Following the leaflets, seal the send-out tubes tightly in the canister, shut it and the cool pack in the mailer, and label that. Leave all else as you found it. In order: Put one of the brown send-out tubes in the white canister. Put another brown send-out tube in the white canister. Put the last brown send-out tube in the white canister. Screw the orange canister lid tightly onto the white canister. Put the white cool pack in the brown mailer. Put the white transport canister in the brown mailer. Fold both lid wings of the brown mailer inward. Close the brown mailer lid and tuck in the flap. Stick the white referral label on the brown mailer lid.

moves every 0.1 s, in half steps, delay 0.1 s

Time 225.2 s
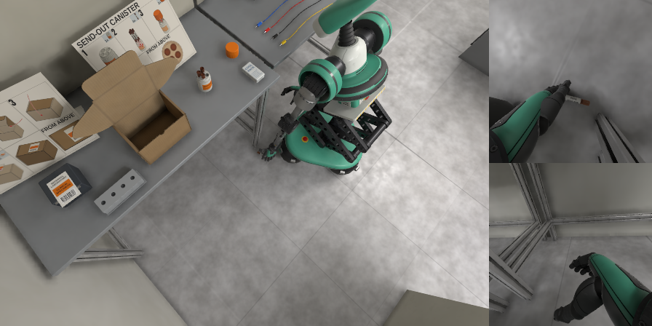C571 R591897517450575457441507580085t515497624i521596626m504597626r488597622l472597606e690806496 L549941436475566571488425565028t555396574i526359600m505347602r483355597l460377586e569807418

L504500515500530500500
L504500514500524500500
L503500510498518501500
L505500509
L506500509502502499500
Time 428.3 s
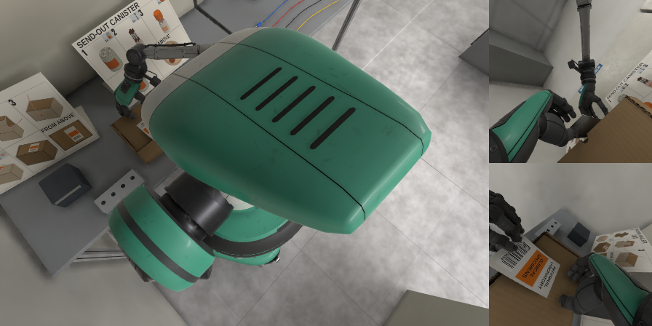C571 R407708377502600496428499431036t515521625i521573626m504572625r487573622l472575609e503648390 L432703353412521544512597478015t515468625i521438625m503439625r487438621l472436609e470690246

L497500503
hold
hold
Lt500501500
hold
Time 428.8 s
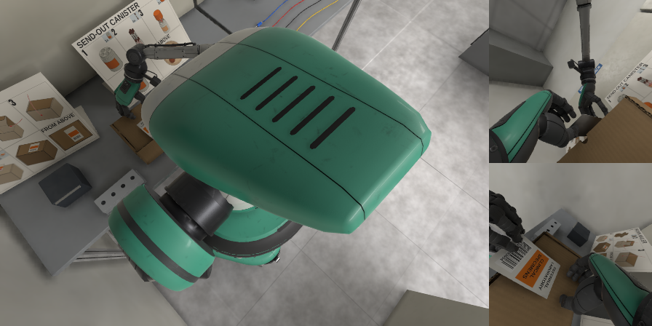C571 R407708377502600496428499431036t515521625i521573626m504572625r487573622l472575609e503648390 L432703354412521544512597478014t515467624i521438625m503439625r487438621l472436609e470690246

Rm500506502 Lt500502501i500503500m501502501r500502500l500502500
Li500505500m501504501r500505500l500505500
Li500505500m500505500
Li500505500m500506500r500505500l500505500
Li500505500m500506500r500505500l500505500
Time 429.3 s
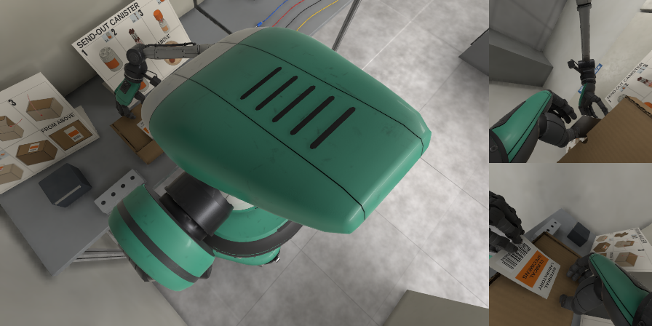C571 R407708377502600496427499431036t515521625i521573626m504572625r487573622l472575609e503648390 L432703354412521544512597478011t515469625i521443626m504443625r487442621l472440609e470690246

Rm499506502 Li500506500m500505500r500505500l500505500
Lt500495499i500501499m500500499r500506500l500506500
Lt500491498i499502498m500499499
R500508500 Lt501487497i499503498m500500499
Lt501490497
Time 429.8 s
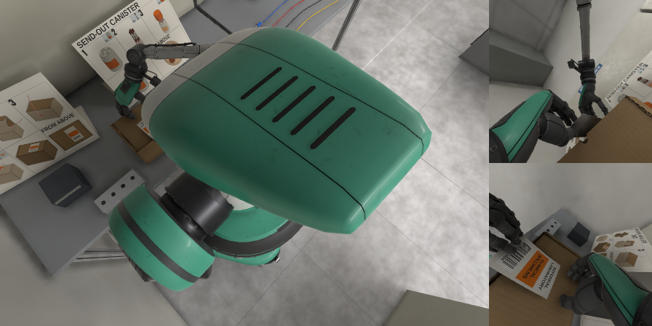C571 R407708377502600496428499431036t515521625i521573626m504572625r487573622l472575609e503648390 L432703354412521544512597478001t515463624i521448624m504447625r487450622l472448609e470690246

Li500504499m500503499r500502500l500501500
Lt500494498i500505498l500502500
Li500506498m500503499
Lt500493498r500501500
R500500500t500506500i500494500m500497501r500495500l500495500 L498496501
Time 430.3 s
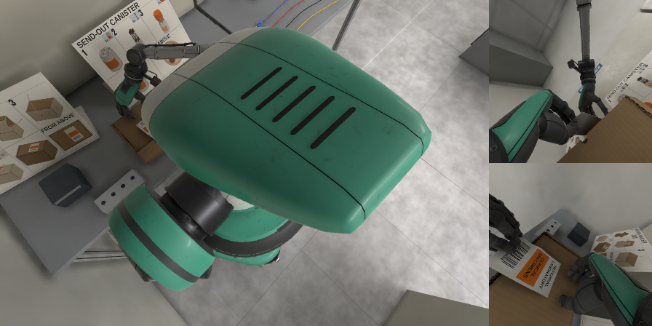C571 R407708377502600496427499431036t515521625i521573626m504572625r487573622l472575609e503648390 L432703354412521544512597478000t516461623i521449624m504448624r487452622l472450609e470690246

R500482500m500495500 L498486501
R499464502r500495500l500495500 L498472501r500501500
R497446503t501513497i500493498m500495498 L500460500
R497448505t500501500i500499500m500498500 L497454503
R496458507 L492456508e494500502
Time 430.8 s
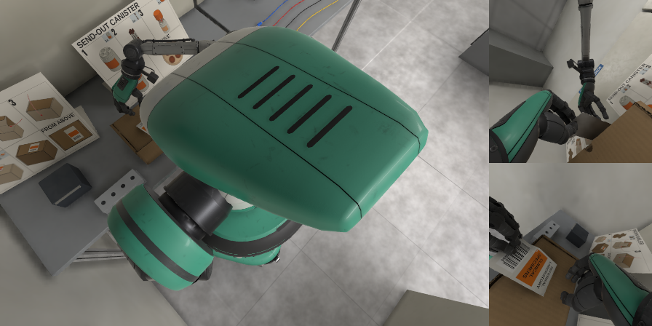C571 R407700378503600497427500431018t516532624i521564625m504566625r487567621l472569609e503645392 L432697354413521543512597477000t515461623i521449625m504448624r487453622l472451609e471689244

R492474508 L482466519
R490486509 L473478530
R491494506t500499500 L472488528
R495496505
L497498503
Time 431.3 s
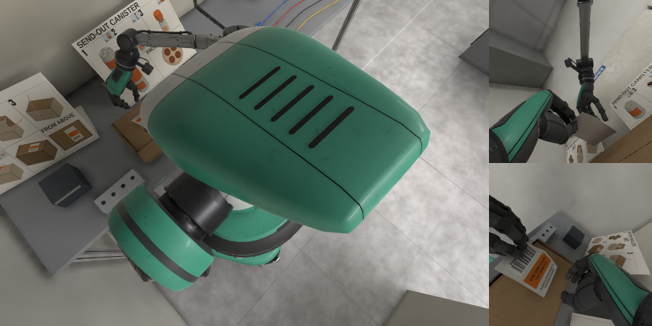C571 R405696380503600496427500431023t515528625i521566626m504566625r487567621l472569609e501642391 L427690359412521543512597477000t515461623i521449625m504448624r487453622l472451609e469690248

hold
hold
hold
hold
L488504509505504497500
